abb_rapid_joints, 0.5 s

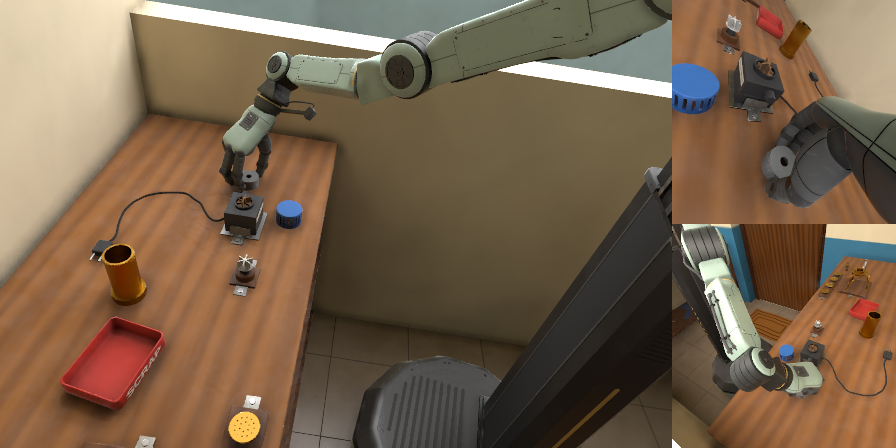R joints 24 48 26 38 -75 -99, 707 -146 23, 1 -1 -100, 44 90 0, 43, tips 18 24 148, 31 86 150, 7 86 150, -13 51 67. Torso joints 742. Camera 332 671 704, 13 -73 -67, -95 -28 11
MoveAbsJ [24.1,47.9,26.0,38.3,-75.3,-98.9], vmax, fine, tool0;
g_MoveTo 43.3;
Set_thumb [18.4,24.0,148.5];
Set_index [30.6,86.4,149.8];
Set_middle [7.3,86.4,150.1];
Set_ring [-13.4,51.3,67.0];
Set_torso [742.3];

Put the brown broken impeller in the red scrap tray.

MoveAbsJ [24.1,46.8,30.3,37.8,-78.4,-97.9], vmax, fine, tool0;
g_MoveTo 56.7;
Set_thumb [19.3,18.0,148.5];
Set_index [30.6,93.5,149.8];
Set_middle [8.3,94.4,150.1];
Set_ring [-13.3,49.0,77.6];
